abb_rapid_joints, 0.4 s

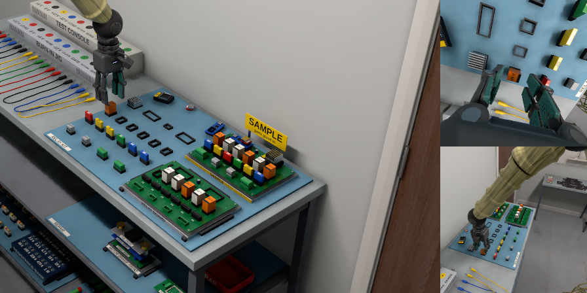R joints 129 -15 -2 94 18 -36 89, 791 -108 81, -1 -1 -100, -100 6 1, 48. Torso joints 700. Base. Camera -365 -1565 1147, 63 54 -56, 68 -73 6
MoveAbsJ [129.4,-14.7,-2.0,94.1,18.0,-36.5,88.7], vmax, fine, tool0;
g_MoveTo 48.0;
Set_torso [700.4];
Set_base [0.0,0.0,0.0];

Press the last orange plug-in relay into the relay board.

MoveAbsJ [129.2,-14.6,-2.0,94.2,18.1,-36.0,88.5], vmax, fine, tool0;
Set_base [0.1,0.0,0.0];
